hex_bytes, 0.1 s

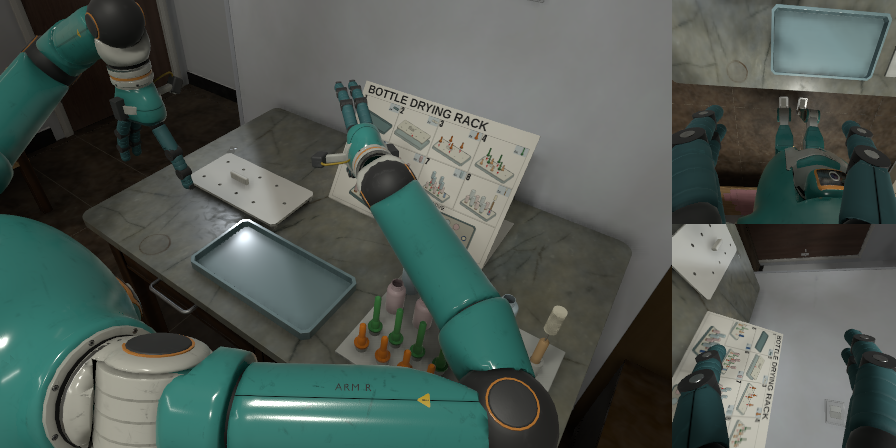R 28 410 714, -19 20 96, -9 -98 18, 126, tips 0 -75 146, 12 74 147, -12 74 147. L -295 450 664, 0 100 0, 81 0 -59, 126, tips 0 75 145, 12 -74 147, -12 -74 147. Base. Camera 1508, 1 66 75, 100 -1 0

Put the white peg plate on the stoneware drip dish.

8557B283684D82F7FB000800800800800800800800800800800800800800800800000800800800800800800800800800800800800
